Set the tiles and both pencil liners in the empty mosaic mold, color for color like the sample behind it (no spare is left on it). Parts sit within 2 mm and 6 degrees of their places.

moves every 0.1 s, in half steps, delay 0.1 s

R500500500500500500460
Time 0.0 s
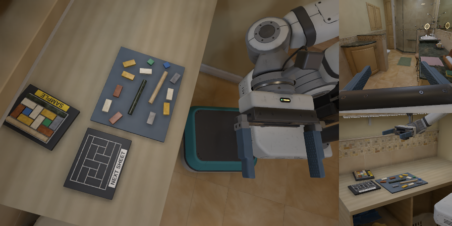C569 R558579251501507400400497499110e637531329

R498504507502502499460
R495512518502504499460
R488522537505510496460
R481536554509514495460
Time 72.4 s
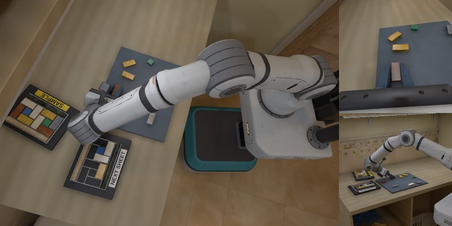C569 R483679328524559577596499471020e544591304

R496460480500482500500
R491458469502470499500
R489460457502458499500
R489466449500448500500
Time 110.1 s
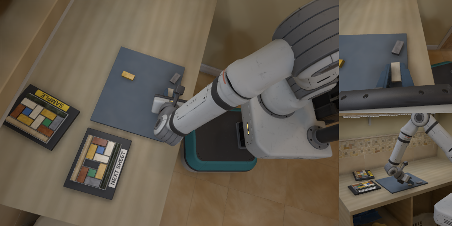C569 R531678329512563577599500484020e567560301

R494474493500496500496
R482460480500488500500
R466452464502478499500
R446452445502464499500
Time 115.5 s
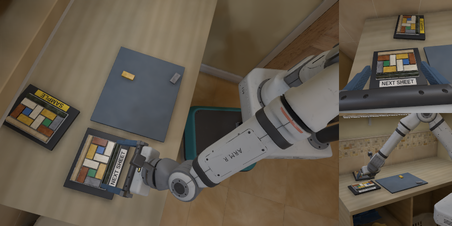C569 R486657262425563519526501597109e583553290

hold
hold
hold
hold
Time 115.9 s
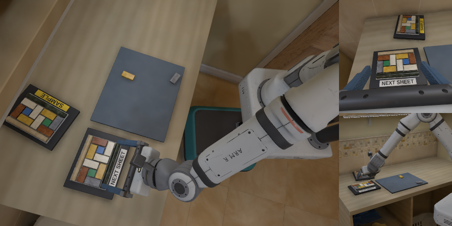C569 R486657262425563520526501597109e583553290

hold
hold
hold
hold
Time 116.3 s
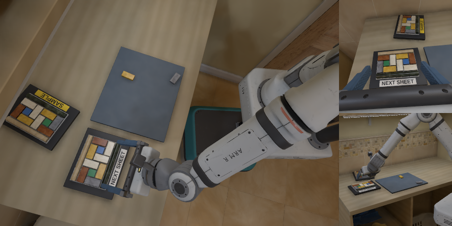C569 R486657262425563520526501597109e583553290

done
